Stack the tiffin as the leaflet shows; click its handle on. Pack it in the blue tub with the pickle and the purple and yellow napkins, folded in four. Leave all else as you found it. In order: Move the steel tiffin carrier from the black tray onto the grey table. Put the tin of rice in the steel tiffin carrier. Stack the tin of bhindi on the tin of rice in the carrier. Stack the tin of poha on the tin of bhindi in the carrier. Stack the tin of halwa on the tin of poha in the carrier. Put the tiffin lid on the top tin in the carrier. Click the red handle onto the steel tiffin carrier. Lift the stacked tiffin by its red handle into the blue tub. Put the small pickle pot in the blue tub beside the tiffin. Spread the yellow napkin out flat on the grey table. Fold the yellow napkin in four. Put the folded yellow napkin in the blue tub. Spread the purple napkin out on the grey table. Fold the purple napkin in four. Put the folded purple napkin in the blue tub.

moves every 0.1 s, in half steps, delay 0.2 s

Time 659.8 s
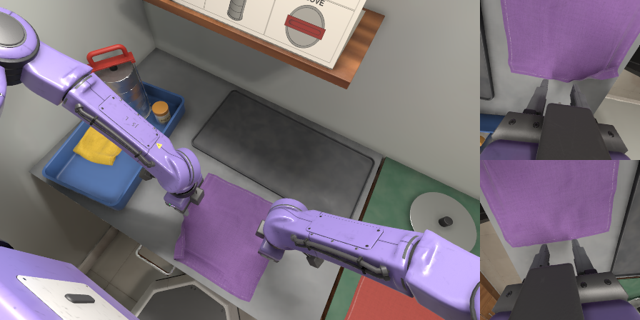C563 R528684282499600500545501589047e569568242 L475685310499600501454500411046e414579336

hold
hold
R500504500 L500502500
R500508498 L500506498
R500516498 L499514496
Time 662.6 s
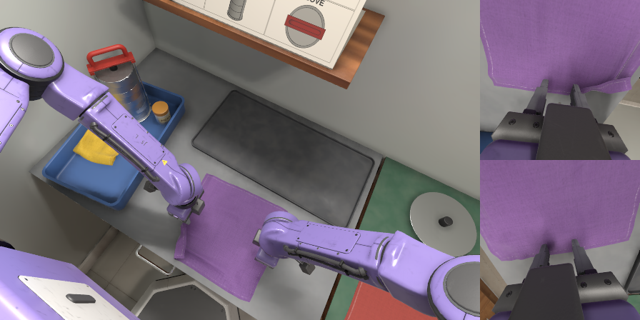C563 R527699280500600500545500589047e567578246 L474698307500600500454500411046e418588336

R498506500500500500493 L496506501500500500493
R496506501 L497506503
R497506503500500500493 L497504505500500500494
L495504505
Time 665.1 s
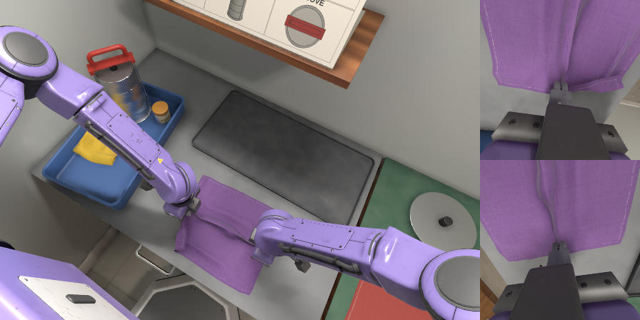C563 R525699281500600500546500589002e565578248 L472699309500600500455500411002e415588336

R501440494e510456481 L502442493e486466501
R502436493e511456477 L502436493e484464500
R502436493e510456475 L502436493e484464500
R501436494e509454475 L502436491500498502500e485462497
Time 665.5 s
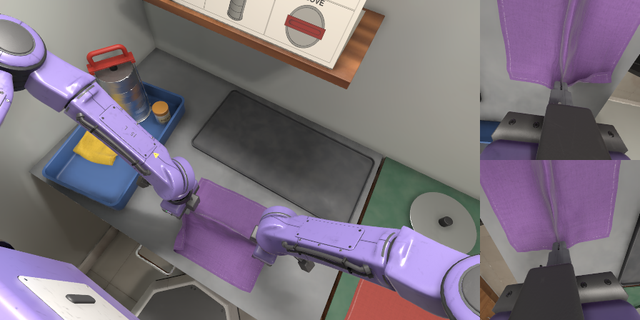C563 R525690281500600501545500589002e566572246 L472690308500600500455500411002e414583337

R500436492e508454473 L502436489
R500436490e508456471 L502436489
R502436489e507456470 L501436487500500500500
R502436489e507458468 L501436487
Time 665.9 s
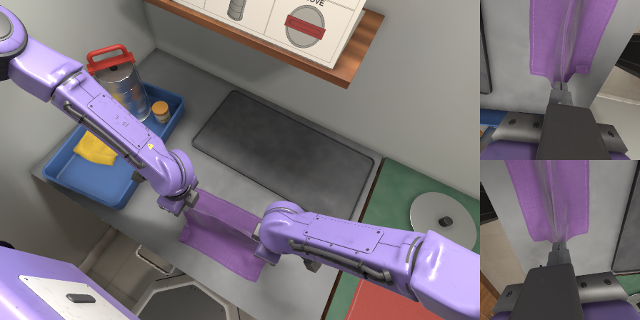C563 R525679280500600501546500589002e568564242 L472679306500600500455500411002e411577336

R500436490e506458466 L501436487
R500440490e505464468 L502442489
R500448490e503468470 L500448490
R500462492e501478479 L500460492
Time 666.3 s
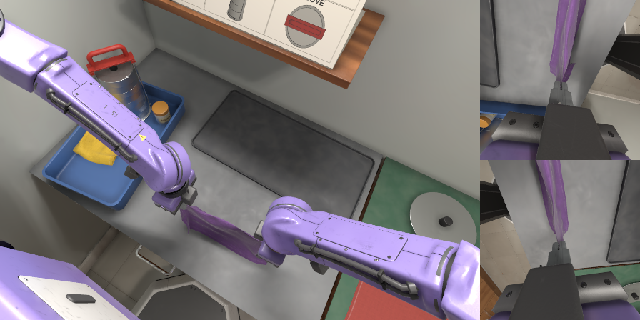C563 R525668278500600501546500589002e569557236 L472669304500600500455500411002e408570335

R501474494 L501472496
hold
L500494500
R500498500
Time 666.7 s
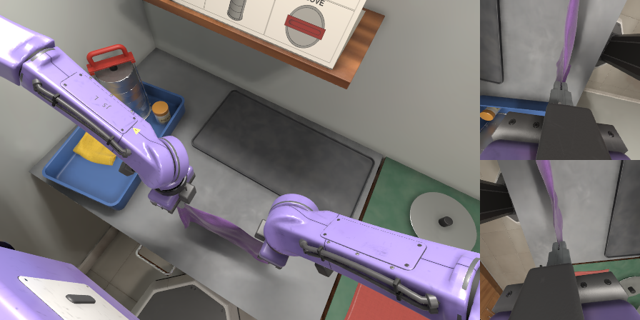C563 R525662277500600500545500589002e570552232 L472662303500600500455500411002e406566334

hold
hold
hold
hold
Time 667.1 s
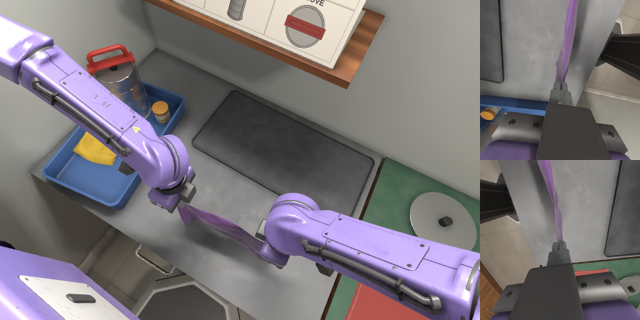C563 R525662277500600500545500589002e570551231 L472662303500600500455500411002e406565334

hold
hold
R500504500498498500500 L500506500
R500510502 L500512500498500500500
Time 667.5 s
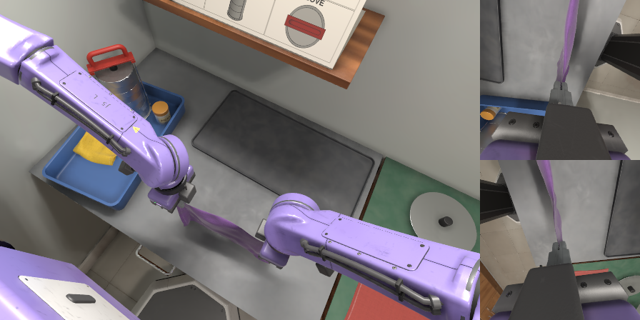C563 R525662277500600500545500589002e570551231 L472662303500600500455500411002e406565334

R503522505496498501500 L503522503496500501500
R506530509496500501500 L506530509494500501500
R510536516493500504500 L510536518493500504500
R514538523491500504500 L514538523491500504500
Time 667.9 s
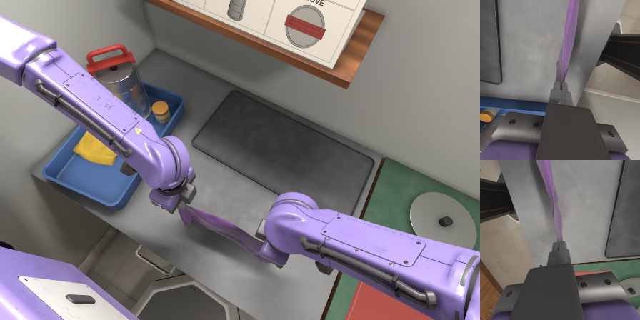C563 R526664277499600499545501589002e570553232 L472664303499600499455499411002e407566334

R518536533489500505500 L518536533489500505500
R521532538489500505500 L521532538489500505500
R522528542489500507500e501546522 L522528542487500505500
R523526544487500507500e503550520 L522526542487500505500
